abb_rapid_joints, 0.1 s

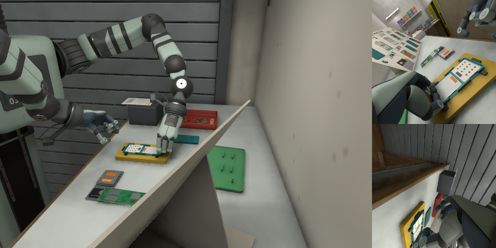R joints 124 5 51 142 4 52 -111, 332 86 56, 74 21 -64, -28 96 -1, 28, tips 13 11 90, 13 67 92, 5 37 62, -8 34 55. L joints 119 41 42 103 19 -31 -87, 459 130 15, -19 -7 -98, -28 96 -1, 0, tips 15 -32 90, 16 -47 91, 5 -37 62, -8 -34 55. Torso joints 670. Base. Camera 773 -390 376, -37 83 -41, 91 41 1
T_ROB_R: MoveAbsJ [123.7,4.9,50.7,141.6,3.8,51.7,-110.6], vmax, fine, tool0;
T_ROB_R: g_MoveTo 28.2;
T_ROB_R: Set_thumb [13.0,11.2,90.4];
T_ROB_R: Set_index [13.2,67.4,91.9];
T_ROB_R: Set_middle [5.0,36.5,62.3];
T_ROB_R: Set_ring [-8.2,33.6,55.3];
T_ROB_L: MoveAbsJ [118.7,41.2,41.6,102.7,18.8,-31.2,-87.1], vmax, fine, tool0;
T_ROB_L: g_MoveTo 0.0;
T_ROB_L: Set_thumb [15.3,-31.5,89.6];
T_ROB_L: Set_index [15.8,-46.9,91.0];
T_ROB_L: Set_middle [5.5,-36.7,62.1];
T_ROB_L: Set_ring [-8.4,-34.3,54.9];
Set_torso [669.6];
Set_base [0.0,0.0,0.0];

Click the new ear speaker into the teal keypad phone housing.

T_ROB_R: MoveAbsJ [123.9,4.9,50.8,141.6,3.9,51.5,-110.5], vmax, fine, tool0;
T_ROB_R: g_MoveTo 28.3;
T_ROB_R: Set_thumb [13.3,10.7,90.2];
T_ROB_R: Set_index [13.2,67.5,91.9];
T_ROB_R: Set_middle [5.0,36.4,61.8];
T_ROB_R: Set_ring [-8.3,33.6,55.4];
T_ROB_L: MoveAbsJ [119.3,41.1,41.4,103.0,19.1,-31.1,-87.0], vmax, fine, tool0;
T_ROB_L: g_MoveTo 5.8;
T_ROB_L: Set_thumb [14.3,-25.9,90.7];
T_ROB_L: Set_index [14.8,-53.5,92.1];
T_ROB_L: Set_middle [5.5,-36.3,61.4];
T_ROB_L: Set_ring [-8.4,-34.3,55.0];
Set_base [-0.2,-0.2,0.0];
